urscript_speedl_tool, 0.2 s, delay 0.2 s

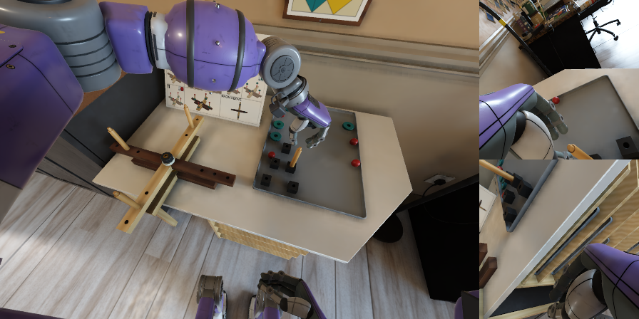R 59 482 -20, -93 15 35, 35 66 66, 4, tips 15 37 125, 21 56 125, 4 56 125, -12 57 122. L 167 346 289, 0 100 0, -100 0 3, 24, tips 15 -27 124, 24 -66 126, 6 -67 126, -10 -40 66. Base. Head 7 56. Camera 494, 0 83 56, 100 0 0

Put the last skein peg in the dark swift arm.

speedl(in_tool([0.000, 0.000, 0.000, 0.00, 0.00, 0.00]), a=5) # right
rq_move(245) # right
set_thumb([0.000, 0.000, 0.000]) # right
set_index([0.000, 0.000, 0.000]) # right
set_middle([0.000, 0.000, 0.000]) # right
set_ring([0.000, 0.000, 0.000]) # right
speedl(in_tool([-0.001, -0.005, 0.128, 0.00, 0.00, 0.00]), a=5) # left
rq_move(192) # left
set_thumb([0.000, 0.000, 0.000]) # left
set_index([0.000, 0.000, 0.000]) # left
set_middle([0.000, 0.000, 0.000]) # left
set_ring([0.000, 0.000, 0.000]) # left
set_base([0.000, 0.000, 0.00])
set_head([0.00, 0.00])
